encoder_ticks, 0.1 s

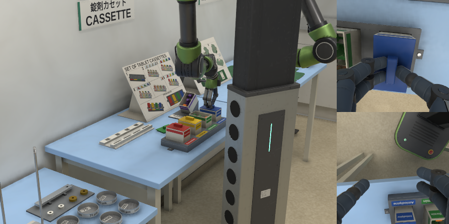R joints -26 -40 122 -40 -81 -88, 219 -229 154, 0 1 -100, -49 87 1, 68, tips 0 -43 145, 12 42 147, -12 42 147. L joints -44 4 80 13 -49 158, 397 -108 102, -1 5 -100, 49 -87 -5, 9, tips 0 11 143, 12 -15 146, -12 -15 146. Torso joints 830. Base. Camera -1414 1069 860, 83 -43 -35, -46 -89 0
1756,1588,3441,1594,1123,1051,68,0,-43,145,12,42,147,-12,42,147,1547,2094,2957,2192,1495,3844,9,0,11,143,12,-15,146,-12,-15,146,830,0,0,2048

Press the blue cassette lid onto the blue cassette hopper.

1763,1589,3443,1595,1123,1043,68,0,-43,145,12,42,147,-12,42,147,1549,2097,2928,2196,1512,3836,0,0,4,142,12,-4,143,-12,-6,144,829,0,0,2048
